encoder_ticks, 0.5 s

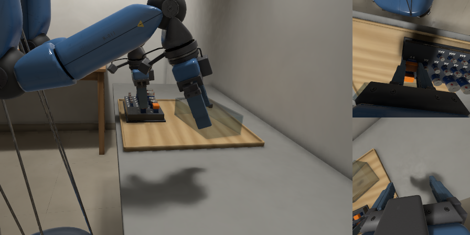R joints 1 -5 125 0 -96 18, 472 -221 938, 42 -1 -91, -29 -95 -12, 94. L joints -12 -11 117 -2 -98 12, 385 157 846, 14 0 -99, 0 100 0, 30. Torso joints 713. Base. Camera 272 -781 1121, 23 92 -32, 97 -22 7
2055,1993,3472,2045,957,2247,94,1911,1921,3383,2029,928,2182,30,713,0,0,2048

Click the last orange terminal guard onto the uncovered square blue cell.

2054,1998,3467,2044,956,2248,94,1912,1921,3351,2028,957,2182,1,712,0,0,2048
